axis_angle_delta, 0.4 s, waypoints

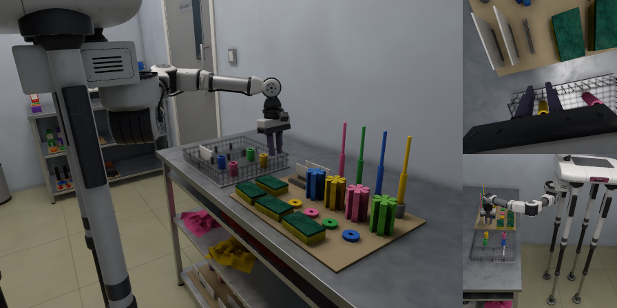R 730 89 100, 0 -10 -99, -100 0 0, 24. Base. Camera 66 -739 471, 47 81 -33, 85 -52 -5

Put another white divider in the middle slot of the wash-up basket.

position: 4.7 -10.8 -0.6; rotation: -0.12 -0.29 -0.95 0.3
